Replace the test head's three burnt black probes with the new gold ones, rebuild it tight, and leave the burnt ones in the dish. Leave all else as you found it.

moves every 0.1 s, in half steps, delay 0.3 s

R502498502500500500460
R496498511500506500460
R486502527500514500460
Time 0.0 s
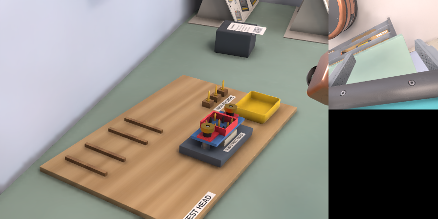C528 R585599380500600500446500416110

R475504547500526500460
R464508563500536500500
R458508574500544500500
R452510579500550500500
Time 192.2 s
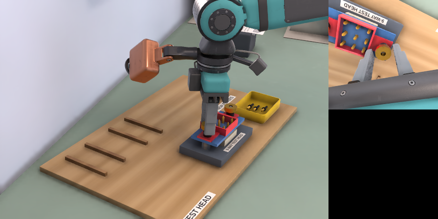C528 R530626470500600501527500404036

R502496500498344500500
R504498499498346500500
R502498500500346500500
R502498502500346500500
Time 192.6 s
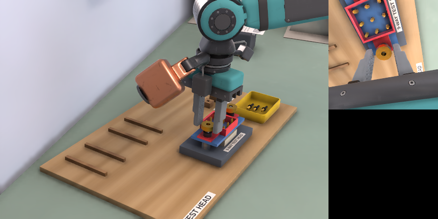C528 R530626471500600500589500454036

R502496502500344500500
R502496502500346500500
R502496500500360500500
R502496500500382500500
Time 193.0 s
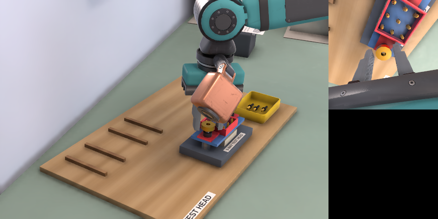C528 R530626471500600500594500534036

R502498500500420500500
hold
R504498501500482498500
R504496501500494500464
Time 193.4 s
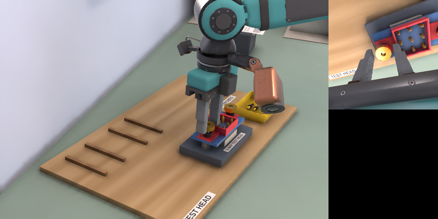C528 R530626471499600500552500585036

hold
R502496500
R502496500500500500500
R502496500500506500500
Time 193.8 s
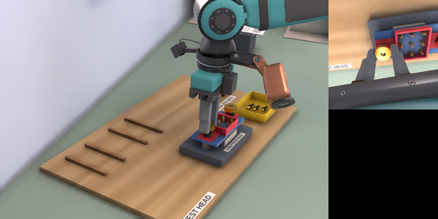C528 R530626471500600500545500589025

R502496500500530500500
R502496500500562500500
R502496500500598500500
R502496500500624500500
R502498500500642500500
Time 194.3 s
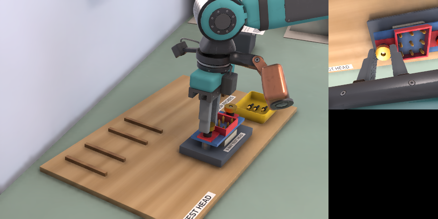C528 R530626471500600500555500583025

R502498500500650500500
R502496500500654500500
R502496500500654500500
R502496500500654500500
